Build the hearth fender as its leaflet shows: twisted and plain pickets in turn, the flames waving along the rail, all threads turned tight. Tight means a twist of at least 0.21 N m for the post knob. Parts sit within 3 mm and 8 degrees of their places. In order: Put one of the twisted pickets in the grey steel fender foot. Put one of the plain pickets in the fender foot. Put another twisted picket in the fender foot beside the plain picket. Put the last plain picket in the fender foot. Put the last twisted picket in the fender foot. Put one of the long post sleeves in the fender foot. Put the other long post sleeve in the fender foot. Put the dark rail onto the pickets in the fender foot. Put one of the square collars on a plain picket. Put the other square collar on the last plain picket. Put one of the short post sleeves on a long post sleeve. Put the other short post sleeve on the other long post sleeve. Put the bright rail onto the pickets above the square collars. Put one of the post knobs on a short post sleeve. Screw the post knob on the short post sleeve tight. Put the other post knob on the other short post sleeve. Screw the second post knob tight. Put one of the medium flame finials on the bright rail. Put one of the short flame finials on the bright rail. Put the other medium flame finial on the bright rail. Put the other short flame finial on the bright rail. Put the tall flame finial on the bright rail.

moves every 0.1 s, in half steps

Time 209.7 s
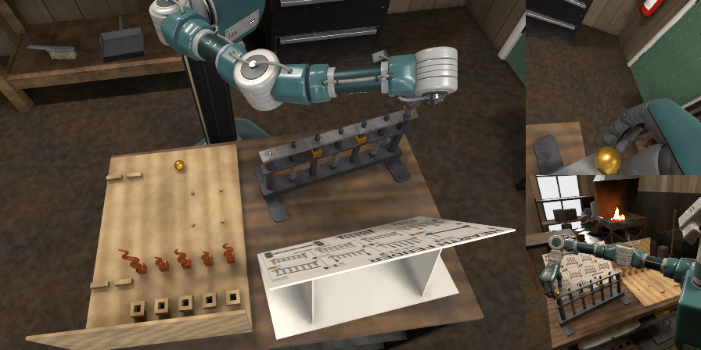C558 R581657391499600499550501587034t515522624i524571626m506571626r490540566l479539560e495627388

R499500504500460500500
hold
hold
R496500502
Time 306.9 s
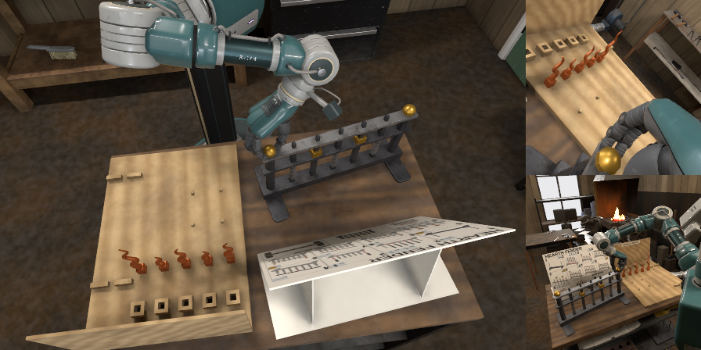C558 R498657364500600498406499466021t514529624i524565625m506564625r490542556l478542551e443591378

hold
hold
Rt504512497i498492498m500494498
R502498501502492501500t501504499i499497499m500498499
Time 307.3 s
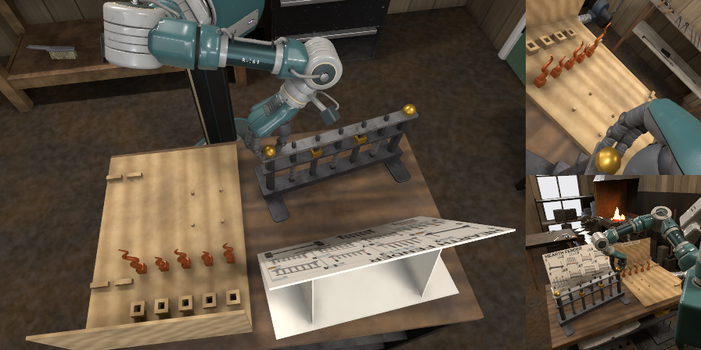C558 R498657364500600498404499471021t514528624i524565625m506564625r490542556l478542551e443592378

R500498500502456501500t500499500i500501500m500501500e482494504
R500498500500416500500t500499500i501501500m500501500
R500498503499394502500t500498500i501502500m500502500
R500498503499390502500t500498500i500502500m500502500e424510496
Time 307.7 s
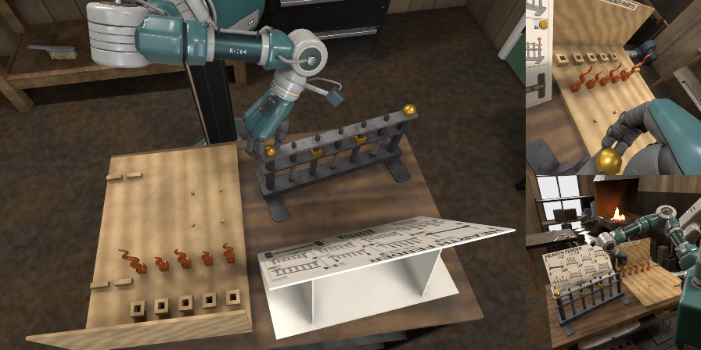C558 R498657363500600499430499428025t515526624i525566625m506566625r490542556l478542551e435592378

R500498503500392500500t500496500i500504500m500505500r500499502l500499501
R499498504500392500500t500496500i499504500r500497503l500500503
R499498504500392500500r500498506l500499504e393572491
R500498503500392500500t500499500l501498506
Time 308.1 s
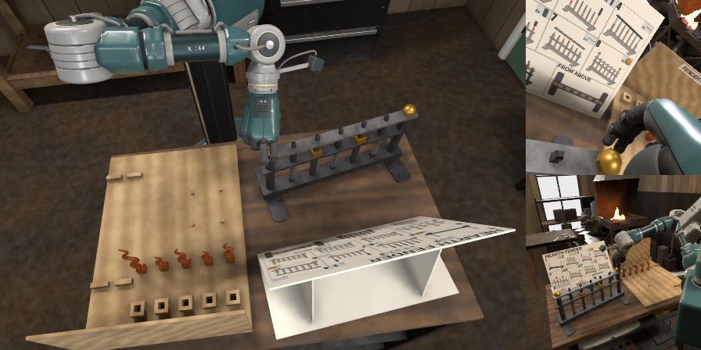C558 R498657363499600500502500400034t514522624i524571625m506571626r490540559l478542553e415600377

R499500502500394500500r500500503
R499500502501394498500r500500502l500499502
R500500503501396498500r500500502l500500502
R500500503501400498500r500500502e449550515
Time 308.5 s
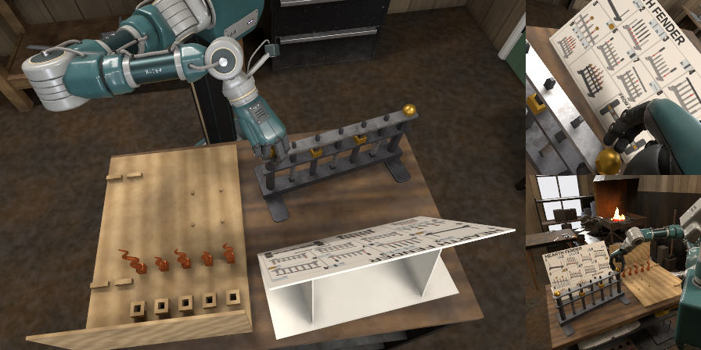C558 R498657363499600500572501430034t514522624i524571625m506571626r490540563l478540558e398616379

R502500501501404498500r500500502
R500498500501406498500r500500502
R500498500501404498500l501499501e506524492
R499498502503404500500
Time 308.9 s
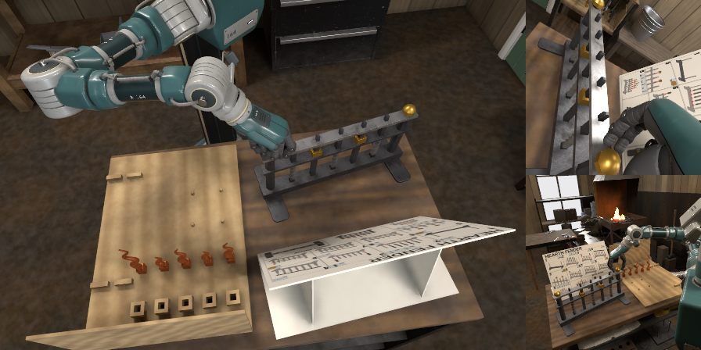C558 R498658363499600499600501493034t514522624i524571625m506571626r490540565l478540559e395621379

R500500503503418500500
R502498504501452498500
hold
hold
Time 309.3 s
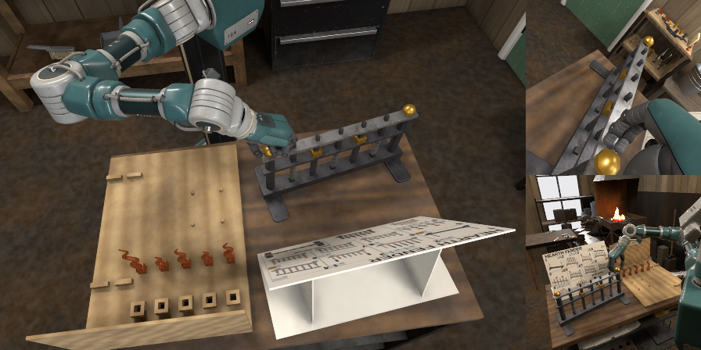C558 R498658363499600500595501531034t514522624i524571625m506571626r490540566l479539560e400621377

hold
hold
Rt501504500i500496500m500495500
Ri500495500
Rt500504500m500495500
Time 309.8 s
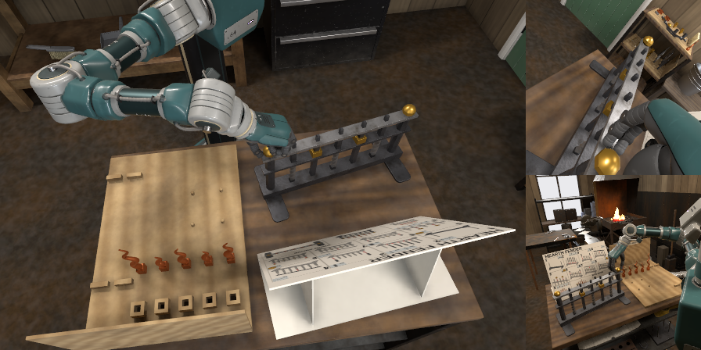C558 R498658363499600500595501531029t515524624i524568625m506568626r490540566l479539560e400621377

Rt500499500i500495500m500494500
Ri500495500m500495500
Ri500495500m500494500
Rt500502500i500499500m500498499
